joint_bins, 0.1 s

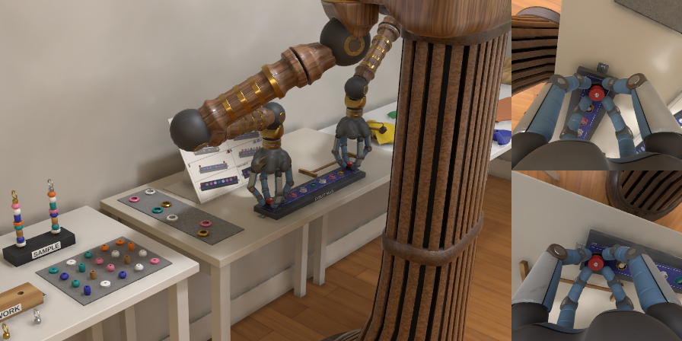R joints 64 93 -147 138 42 -53 34, 338 -321 52, 1 0 -100, 56 83 0, 35, tips 0 -27 178, 27 0 179, 0 27 178, -27 1 178. L joints 52 64 -124 131 48 -84 -33, 387 119 51, 0 -1 -100, 54 84 -1, 36, tips 0 28 179, 28 1 179, 0 -27 178, -28 0 179. Torso joints 480. Base. Camera -726 1727 942, 55 -75 -38, -81 -59 1

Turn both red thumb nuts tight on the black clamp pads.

128 127 128 127 128 128 91 45 128 128 128 128 128 128 128 128 128 128 128 128 135 119 130 127 124 121 154 47 128 128 128 128 128 128 128 128 128 128 128 128 129 128 128 128
